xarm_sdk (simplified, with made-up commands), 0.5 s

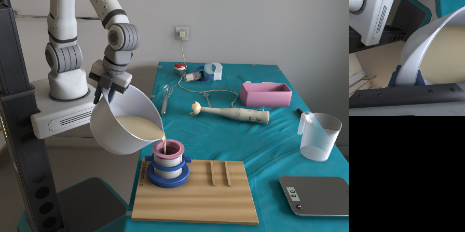R 17 -367 259, -24 30 -93, 57 -73 -38, 24. Base. Camera -373 -1160 701, 57 66 -49, 76 -65 2
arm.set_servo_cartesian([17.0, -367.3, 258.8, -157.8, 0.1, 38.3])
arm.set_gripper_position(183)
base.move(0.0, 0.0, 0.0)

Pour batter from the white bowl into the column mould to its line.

arm.set_servo_cartesian([17.7, -367.8, 262.6, -159.3, 0.2, 38.3])
arm.set_gripper_position(4)
